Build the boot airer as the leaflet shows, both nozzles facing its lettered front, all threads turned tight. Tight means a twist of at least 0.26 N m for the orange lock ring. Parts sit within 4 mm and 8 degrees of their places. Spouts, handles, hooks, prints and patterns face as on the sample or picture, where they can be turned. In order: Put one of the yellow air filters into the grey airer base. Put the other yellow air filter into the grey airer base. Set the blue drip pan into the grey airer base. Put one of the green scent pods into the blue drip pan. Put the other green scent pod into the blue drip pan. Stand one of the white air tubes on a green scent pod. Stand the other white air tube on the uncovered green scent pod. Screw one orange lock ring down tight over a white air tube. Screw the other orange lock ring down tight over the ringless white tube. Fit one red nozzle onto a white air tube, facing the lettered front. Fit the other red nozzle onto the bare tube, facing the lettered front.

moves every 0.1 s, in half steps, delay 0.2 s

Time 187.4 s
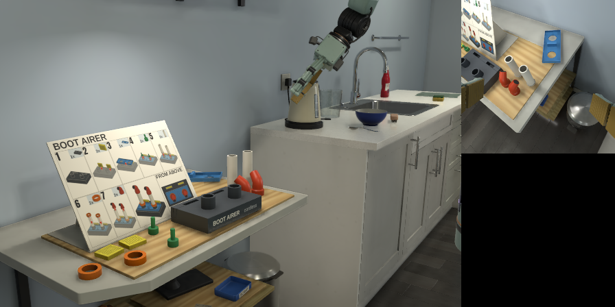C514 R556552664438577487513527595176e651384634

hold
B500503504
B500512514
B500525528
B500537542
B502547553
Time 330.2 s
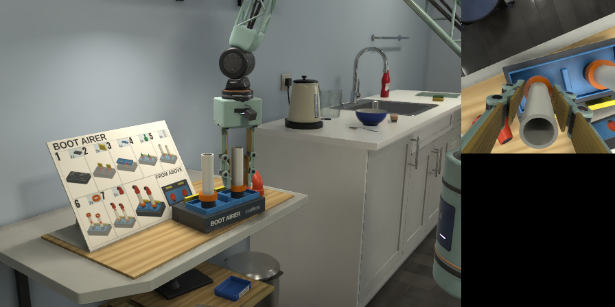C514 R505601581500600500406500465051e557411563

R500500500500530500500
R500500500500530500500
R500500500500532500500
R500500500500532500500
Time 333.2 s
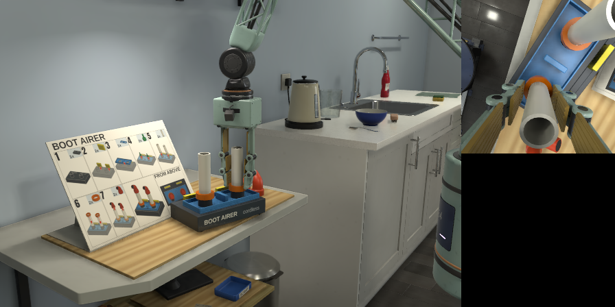C514 R506601580500600500410500544051e557411563

hold
hold
hold
R500480502500506500500
R500456502500508500500
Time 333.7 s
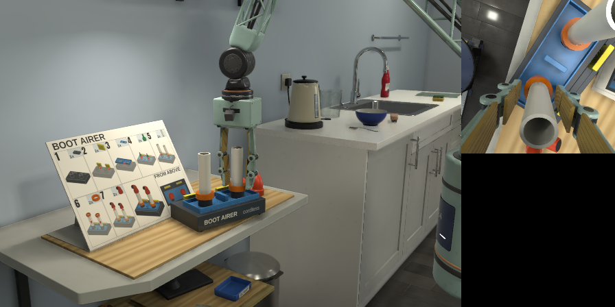C514 R506601580500600500410500544063e557411563

R500428500
R500412500
R500400500
R502398504
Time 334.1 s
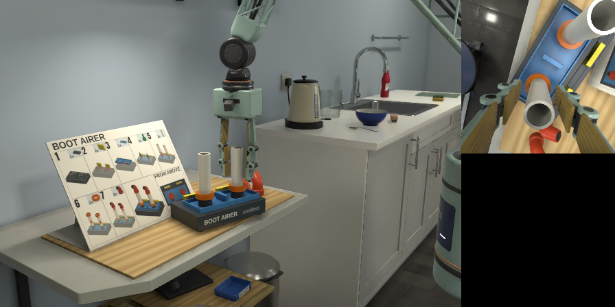C514 R505592581500600500412500547063e563406561

R504410520496498498500
R508426541490494499500
R511462559482490502500
R514496567472486503500
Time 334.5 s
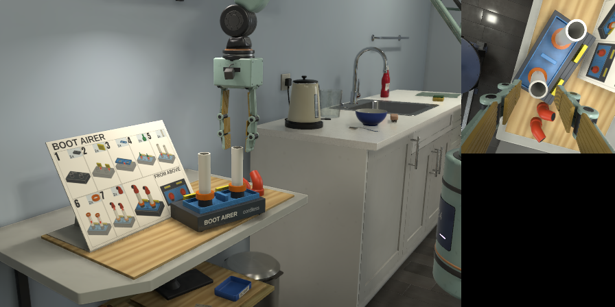C514 R506571582499600500412499547063e577394558

R517520573464484503500
R517528575460482506505
R519534575459480508500
R517542577457478508500
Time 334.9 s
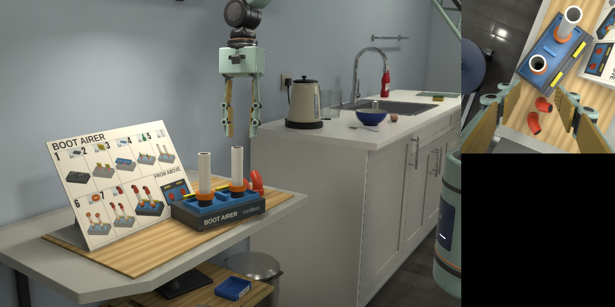C514 R509567596498598481408506538063e580397574

R517544573458478506500
R516544567460480506500
R515542559462482505500
R515544557464484505500
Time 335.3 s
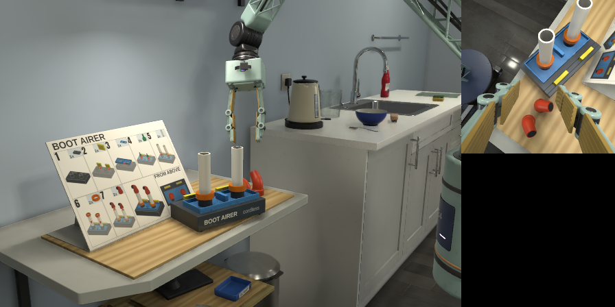C514 R513575612499587452402510519068e575414602

R515544553466484505500
R514546549466484507500
R514548547466484505500
R516548543468484505500
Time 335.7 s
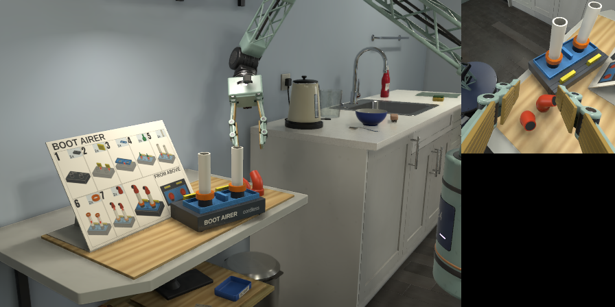C514 R516583624504572430400509503068e570438624

R516552541470486505500
R515556537472486503500
R513558529476488502500
R511554513484494501500
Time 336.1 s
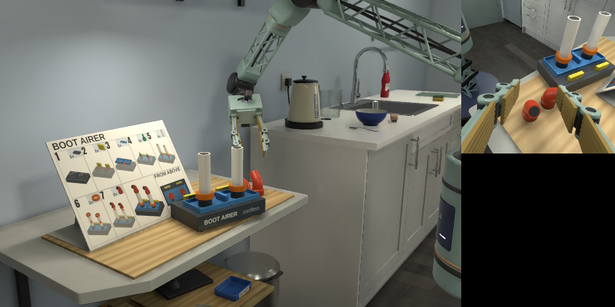C514 R519592634511554417401504490068e566465641

R508538501
R504520498
hold
hold
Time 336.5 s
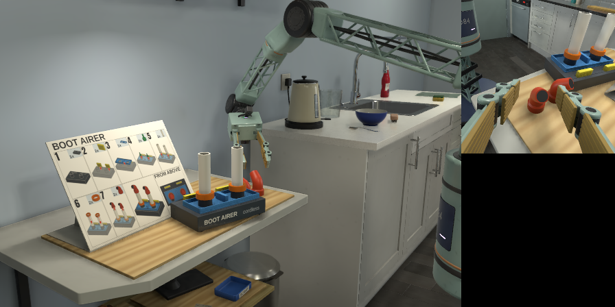C514 R521603639515543411401501484068e564485648

hold
R501510492500498500492
R501522486
R502538476500498500500
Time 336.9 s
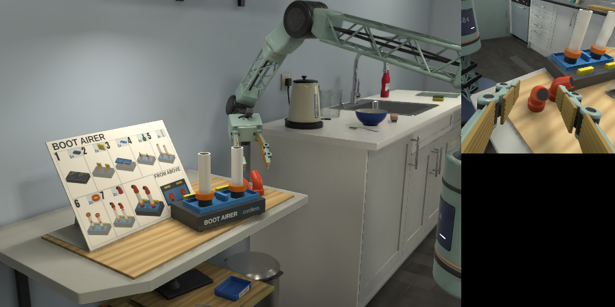C514 R521604639515544411401501484068e564485648

R503548470
R503552468500498502500
R501548472
R502536476
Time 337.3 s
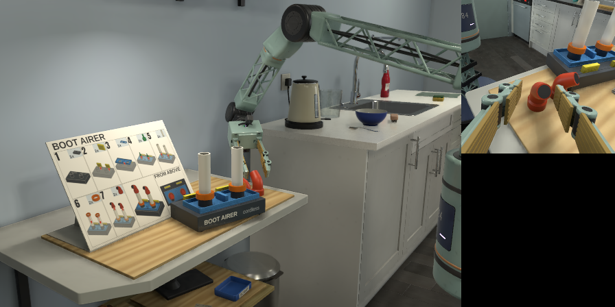C514 R522611634516543411402501483060e561489647

R503526484
R501516490
R501512494502498502500
R500506496
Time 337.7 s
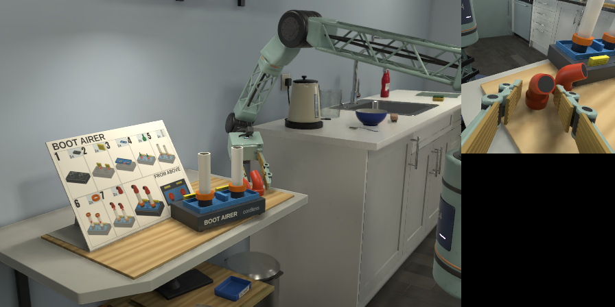C514 R522619629516543411402500482060e559493646

R500502498502500500500
hold
R500500500500500500473
hold
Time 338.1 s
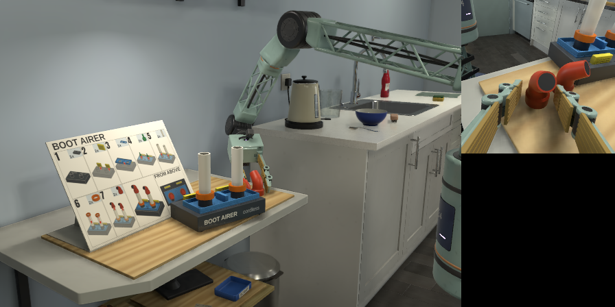C514 R522621627517544412402500481060e558493646

hold
hold
hold
hold
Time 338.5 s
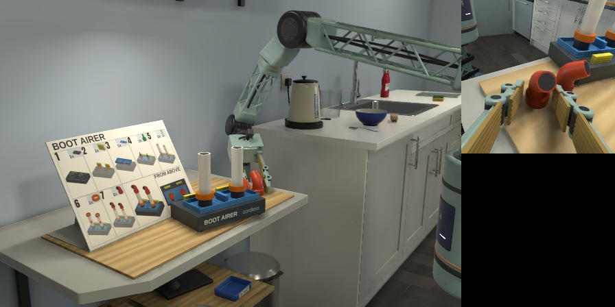C514 R522621627517544412402500481047e558493646

hold
hold
hold
hold
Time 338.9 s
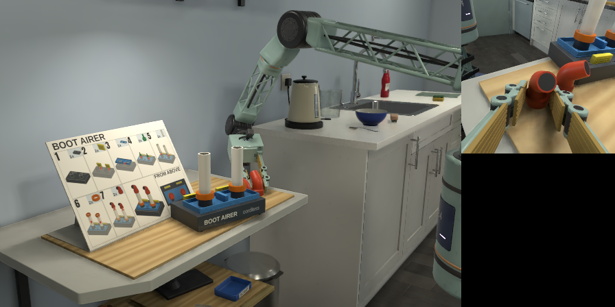C514 R522621627517544412402500481041e558493646

R500476500
R502452498504500500500
R503438494516494503500
R505436489527488506500
R505444488537480507500
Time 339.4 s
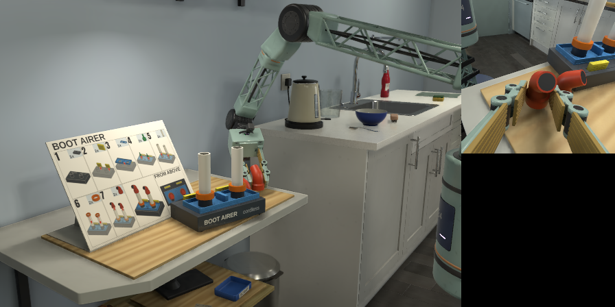C514 R523615627516546413402500481041e559488645

R505456489543474510500
R503466488547468512500
R503468488549462512500
R501468486549458514500
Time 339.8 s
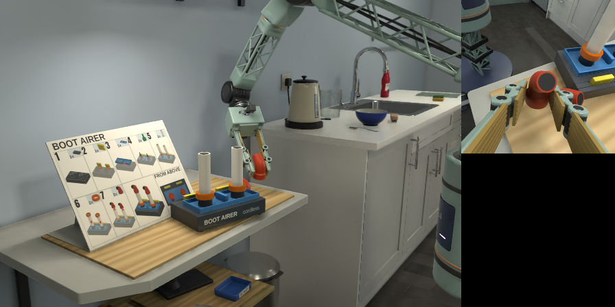C514 R524604624523568431405499468041e560460632

R503468486548452516500
R503466484546448518500
R502464480542444516500
R502462476535440515500
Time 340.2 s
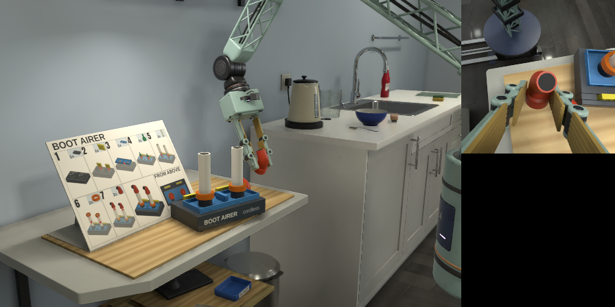C514 R525598621530589466420504440041e560434608

R500462474531436513500
R499462470527434510500
R499460466523432506500
R499460464520430502500
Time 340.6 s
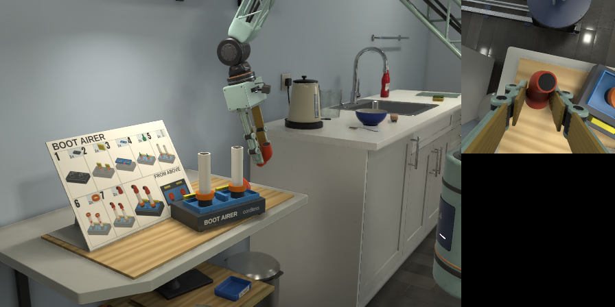C514 R525590616525597503453515413041e564413584

R496460460518428498500
R496462458515428493500
R494464460517430486500
R490466461518430482500
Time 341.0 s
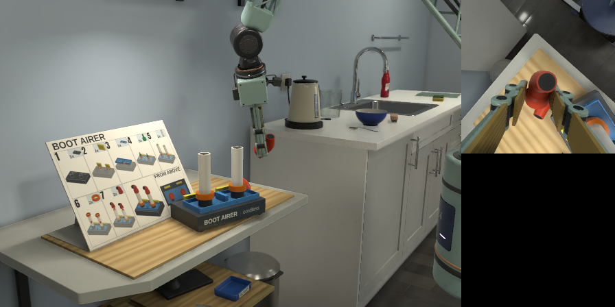C514 R525581608514595528503528404041e570401565

R488470459520432480500
R486470459522434476500
R486474461526436474500
R483476463530440473500
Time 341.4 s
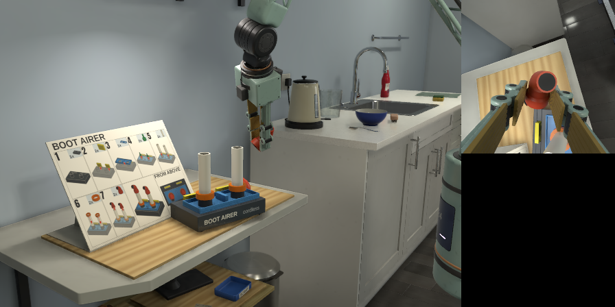C514 R523574599506588547555536425041e573396549

R483478463532442473500
R481480466534442471500
R479484468537444470500
R477486466540446472500
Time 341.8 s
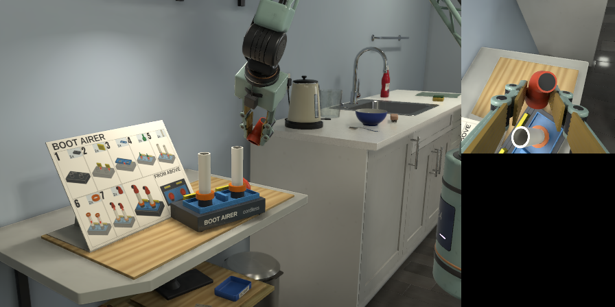C514 R519568591496575566589533467041e570396535

R475488466542448474500
R471490466540450476500
R465498465536454481500
R467506467529462485500
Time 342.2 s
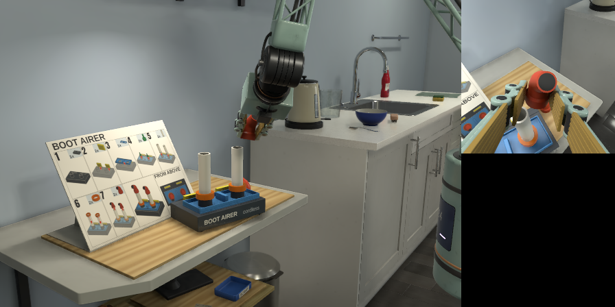C514 R514565583480556580598516514041e562402520

R474520476519476490500
R485522489510490495500
R494514497
hold
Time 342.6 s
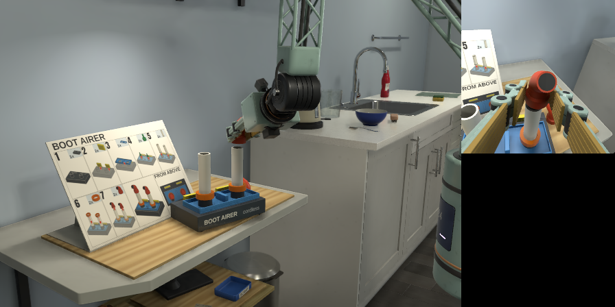C514 R507567577465544583592501539041e552412510

hold
hold
R500500500500500498500
R498502502
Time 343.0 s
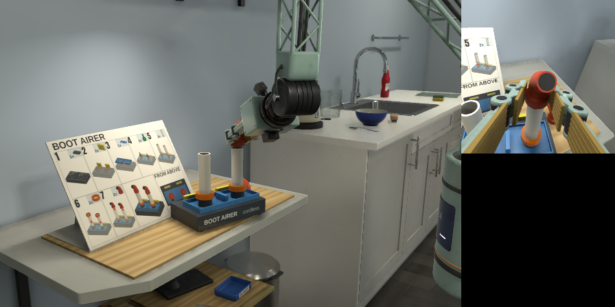C514 R507568577465544583592501539041e550414509

R498506502
R500510502500498500500
R502510500
R500512500
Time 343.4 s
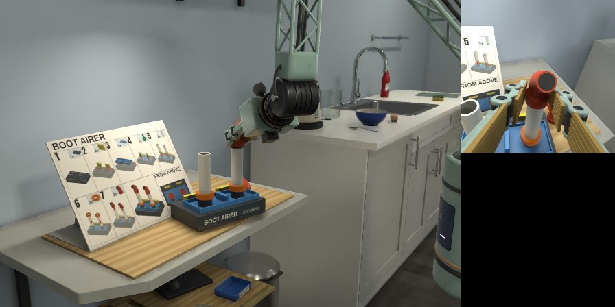C514 R506569577465544583592500539041e550414509

R500512500
R500512500
R500512500
R500512500
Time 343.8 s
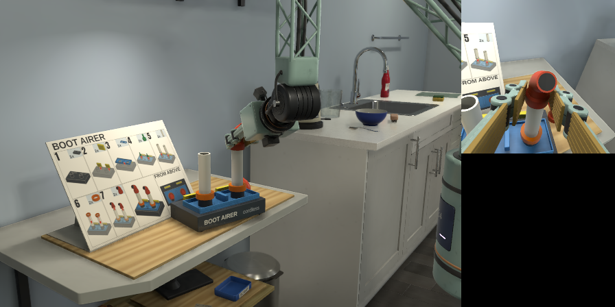C514 R507572577464544583592500540041e548417509

R500512500
hold
hold
hold
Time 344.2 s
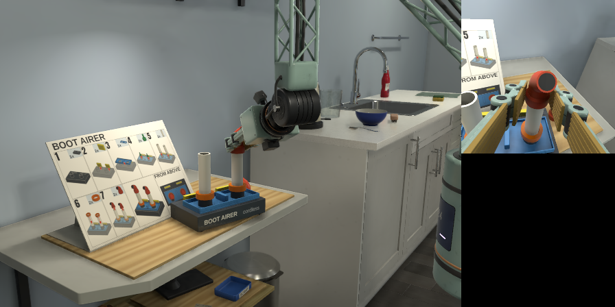C514 R507574577464544583592500540041e545419509

R500506502
R500510502
R498514502
R498516504
R498518504
hold
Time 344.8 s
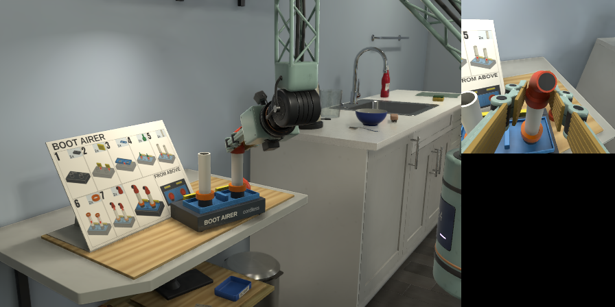C514 R507574577464543583592500540042e545419508

hold
R498512502
R500506502496500498516
hold
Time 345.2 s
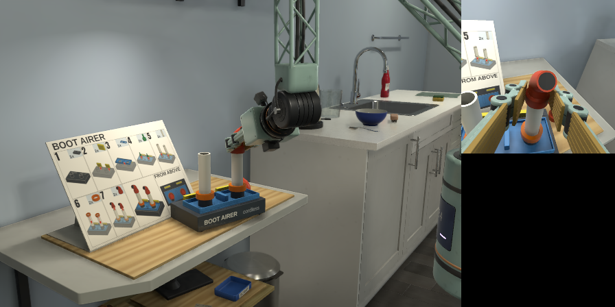C514 R507574577464543583592500540041e545420508

hold
R500506500
hold
hold
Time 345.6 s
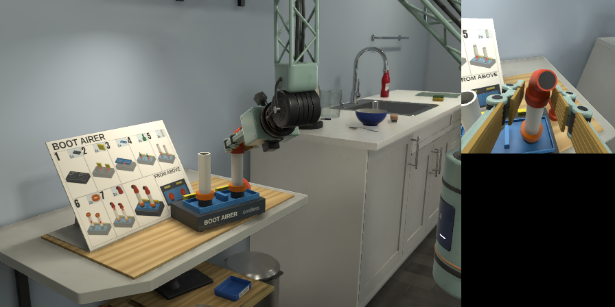C514 R507575577464544582592500540057e545420509

hold
hold
R505478488
R510454475
R518430460
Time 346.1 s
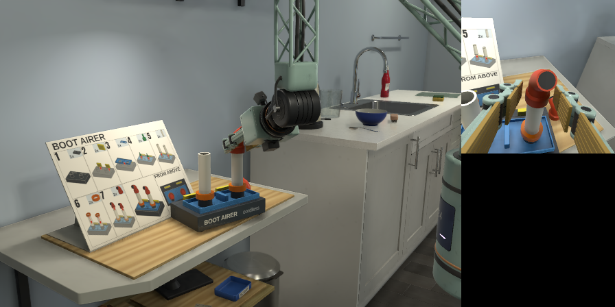C514 R507574577464544582592500540058e545419509

R520422454500502500500
R526418455492506505500
R531422461483510510500
R534438473471520515500
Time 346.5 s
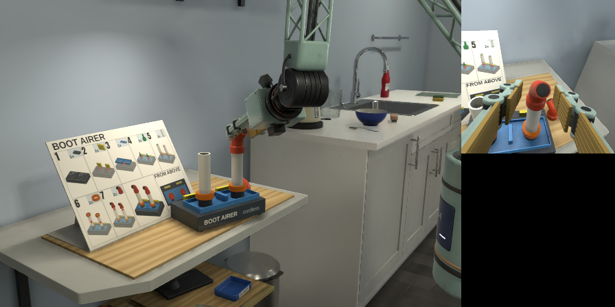C514 R510561569464544582592500540058e559407504

R535456483460532520500
R534474497452540522500
R535484505448544523500
R531496511448548523500
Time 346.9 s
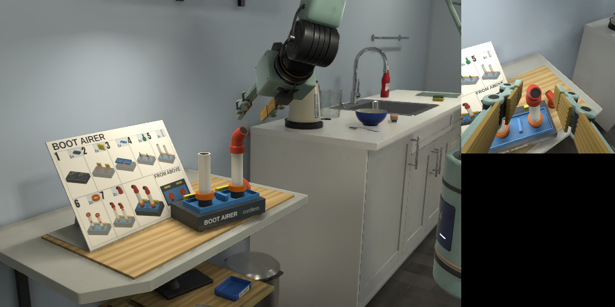C514 R517548563470557577595517525058e583389508

R528504518448552523500
R524512522450554523500
R522516526454556522500
R519520528456558524503
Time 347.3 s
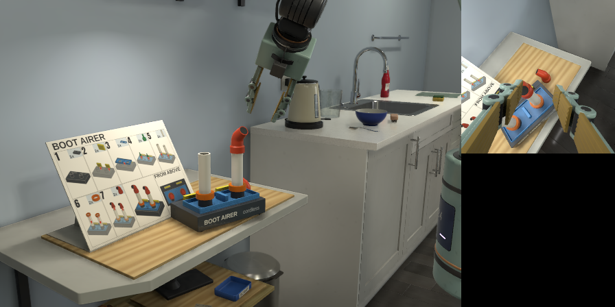C514 R524546565482578559591536480058e600379521

R517522531458560524500
R515524531460560522520
R511528531464562521500
R511530533468566519500
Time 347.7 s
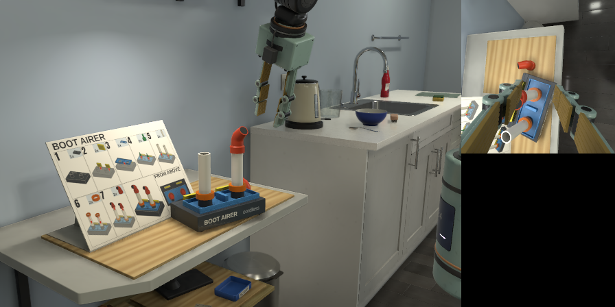C514 R529550571488592537564536433061e607376533

R511530533470568519500
R507532535471570517500
R507534535471572515500
R505534536473572510500
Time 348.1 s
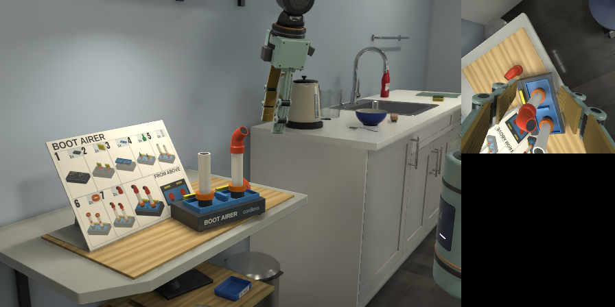C514 R531557578487597519518521404078e607377544

R503534538475574508500
R501536536474574506500
R501536536472572505500
R499536536472572503500
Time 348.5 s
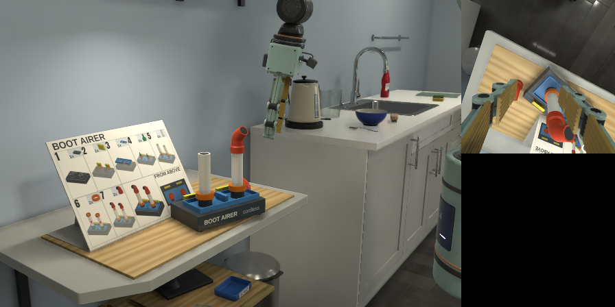C514 R532564586485599506462500408078e602381556

R499534534470572503500
R495534533468570503500
R495534533466568501500
R495534533464566501500
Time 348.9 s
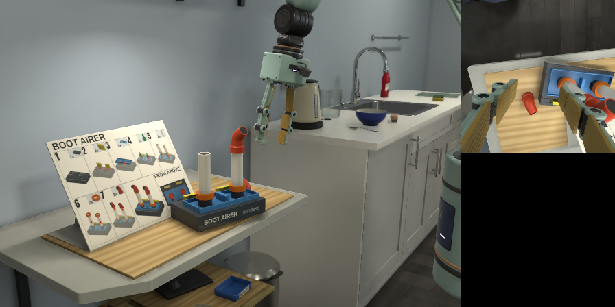C514 R532572594482598493419481444078e597386569

R493532533462566503500
R493530531462566505500
R493530529461564508500
R492530527459562508500
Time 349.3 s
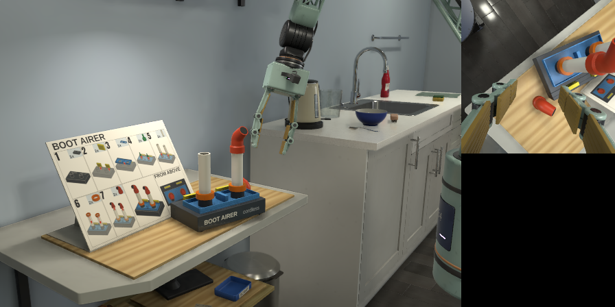C514 R531579601474594477404473498078e593394587

R492530527459560510500
R490532527459560510500
R490532527457562512500
R487536529459560514500
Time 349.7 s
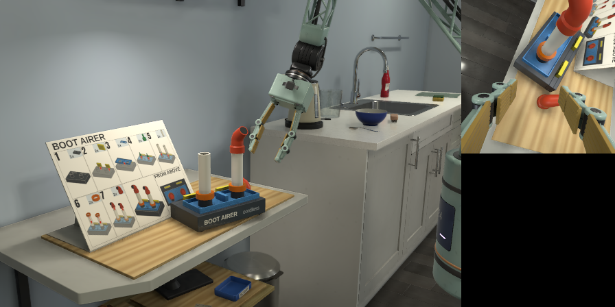C514 R529586607457584466417477551078e593405606

R485542532463554513500
R482544528471542511500
R482544520482526506500
R487532509492512503500
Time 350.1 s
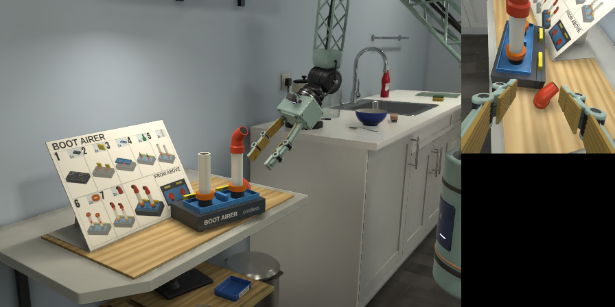C514 R526594614436569467449494586078e592420625

R494516503
hold
hold
hold
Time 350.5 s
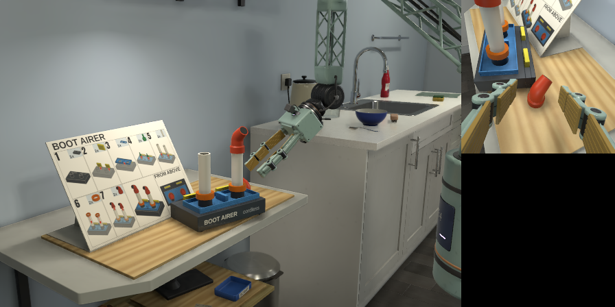C514 R523601617430564469460501592078e589430633

R500500498500500500500
R498506496
R492516497
R485530493
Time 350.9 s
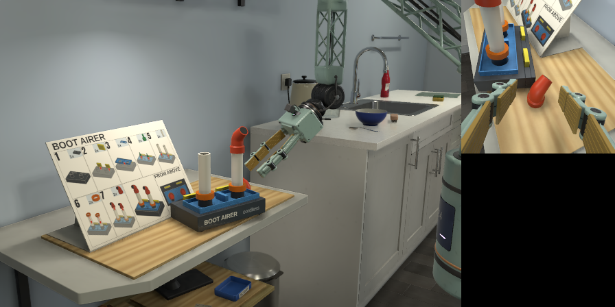C514 R523601617430564469460500592078e589429633

R479546492
R477556490
R477556488
R479546490
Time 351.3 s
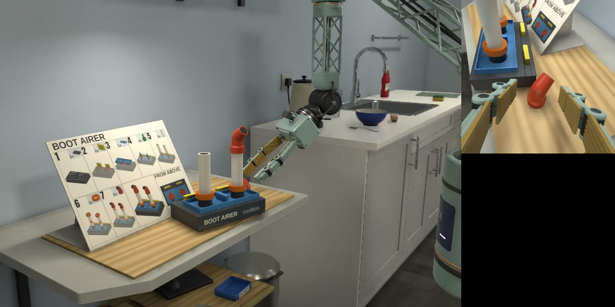C514 R520607616430564469460501592078e585435635

R483536493
R489524495
R494516497
R498508498
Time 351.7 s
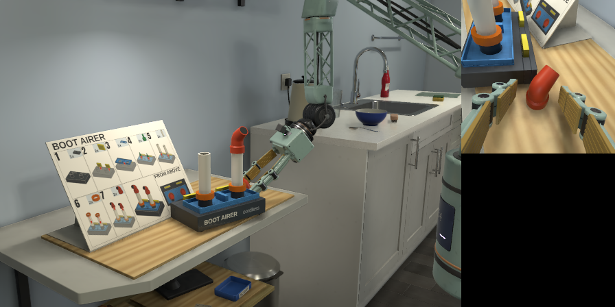C514 R515618613430564469460501592078e577446637

R500504498
hold
hold
R500500500502500500460
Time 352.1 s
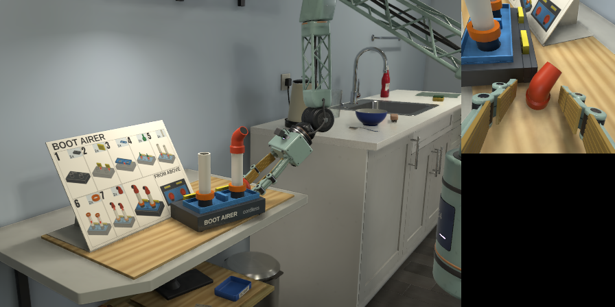C514 R514620613430564469460500592078e575448638

R500500500500500500460
R500500500500500500460
R500500502500500500468
hold
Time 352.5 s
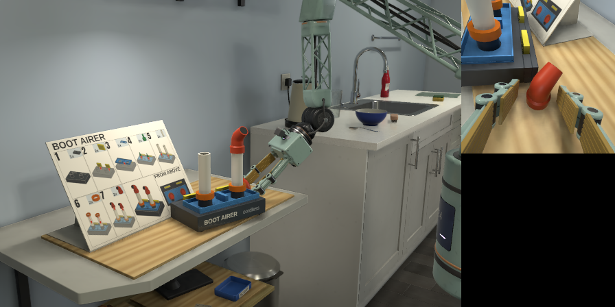C514 R514620613430564469460500592065e575448637

R500500500
hold
hold
hold
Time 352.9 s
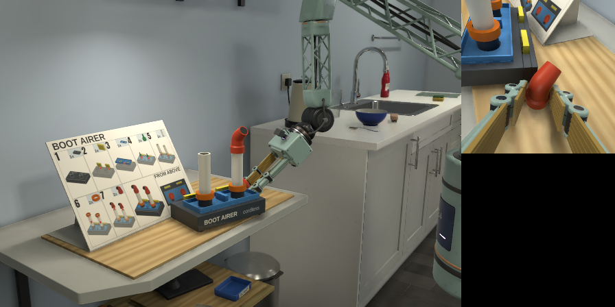C514 R514620613430564469460500592042e575448637

hold
R500474500
R498446498500498500500
R489422495500490500500
R477414492498478502500
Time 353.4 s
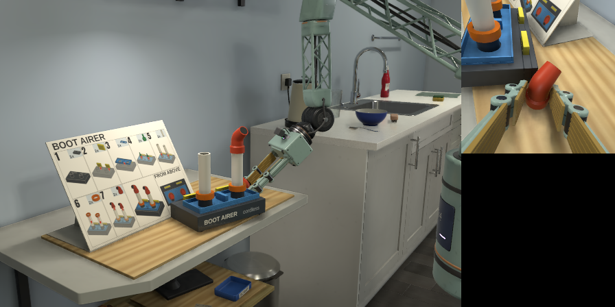C514 R514618613429564470460500592042e576446637

R473422488496464504500
R473438486497454506500
R468450485495448507500
R468450481492446505500
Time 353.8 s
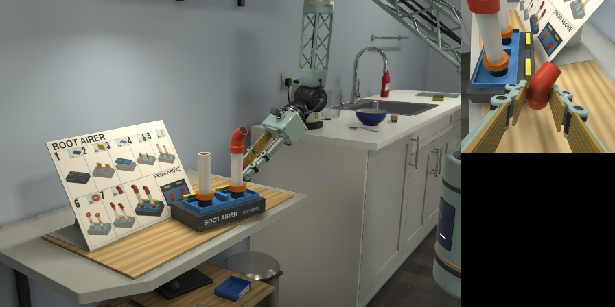C514 R511601611434564460447500585042e581431628

R464450477494442505500
R459452472494438505500
R457454468494434505500
R457456466494434503500
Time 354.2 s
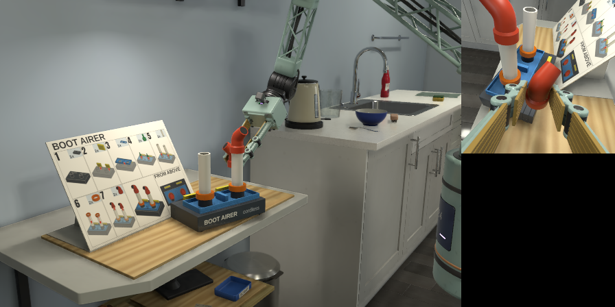C514 R504589607455561435418500557042e576432624

R456458462494434503500
R456462458494434501500
R458466456496432500500
R460468453496432500500
